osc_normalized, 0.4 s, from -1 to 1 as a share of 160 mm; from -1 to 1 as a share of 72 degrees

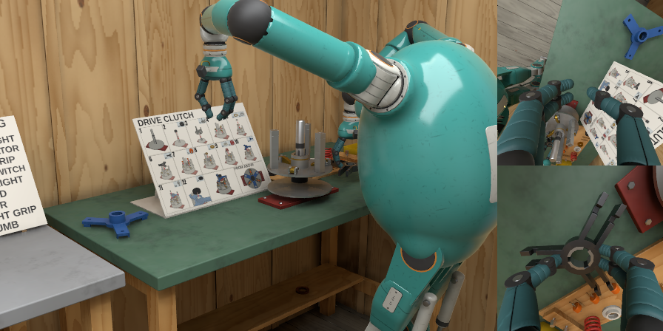R 365 -245 65, 0 -1 -100, 68 73 0, 49, tips 0 -34 145, 12 32 146, -12 32 146. L 402 349 315, 1 -1 -100, 97 24 1, 19, tips 0 19 145, 12 -17 147, -12 -17 147. Base. Camera -708 1471 604, 64 -72 -26, -75 -66 -1

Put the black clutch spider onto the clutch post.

[0.024, 0.178, 0.596, 0.000, 0.004, 0.023, 0.46, 0.000, 0.000, 0.000, 0.000, 0.000, 0.000, 0.000, 0.000, 0.000, 0.000, 0.000, 0.000, 0.000, 0.000, 0.000, 0.70, 0.000, 0.000, 0.000, 0.000, 0.000, 0.000, 0.000, 0.000, 0.000, 0.000, 0.000, 0.000]
